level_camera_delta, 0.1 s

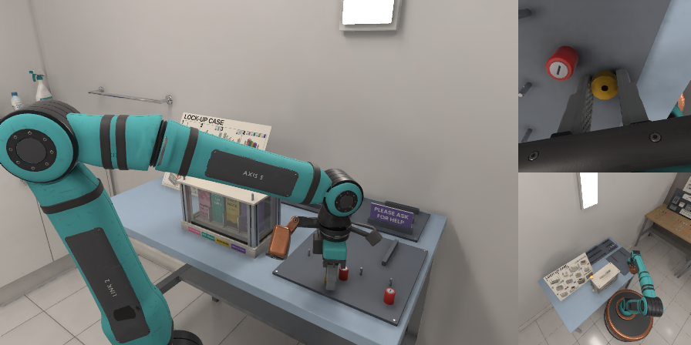R 160 535 663, 0 100 0, -14 0 -99, 25. Base. Camera 1377, 0 37 93, 100 1 0

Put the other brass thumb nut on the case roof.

R499491501500500500475 B500500500
